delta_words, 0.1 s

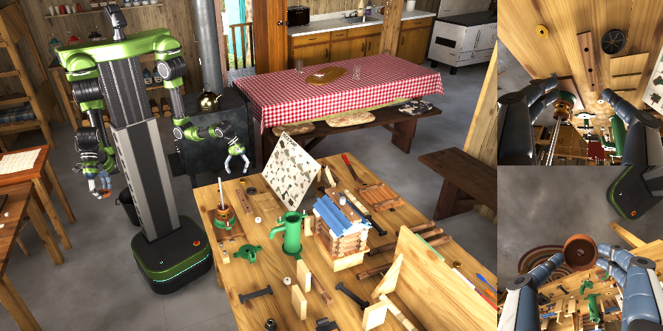R -657 821 1155, 12 99 -1, 8 0 100, 47, tips 0 -32 146, 12 33 147, -12 30 146. L -131 1024 1569, -6 93 -36, 100 6 -1, 65, tips 0 42 145, 12 -41 147, -12 -41 147. Base. Camera 1190, -4 54 84, 100 7 0

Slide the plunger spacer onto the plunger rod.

R right 0 close 3t500502500i500498499m500499500 L right 9 down 30 away 79 tipaway 1 ccw 10 open 1t500500500i500500500m500499500 B500500500
